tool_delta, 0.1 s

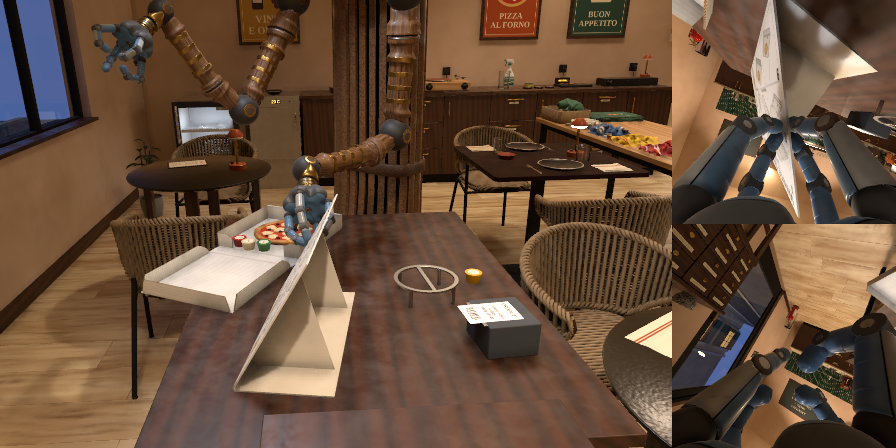R -668 75 1618, -40 55 -73, 81 -17 -56, 15, tips 0 0 179, 34 0 132, 0 34 132, -35 0 132. L -73 472 1228, 6 39 -92, 34 86 39, 12, tips 0 18 179, 14 -1 178, 1 -14 178, -17 2 178. Base. Camera 624, -1 33 94, 100 2 0

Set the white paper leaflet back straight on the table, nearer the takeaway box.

R500500500500500500501t500499500i500500500m500500500r500501501 L500504491500500500515t500509500i511500500m500488500r490499500 B500500500
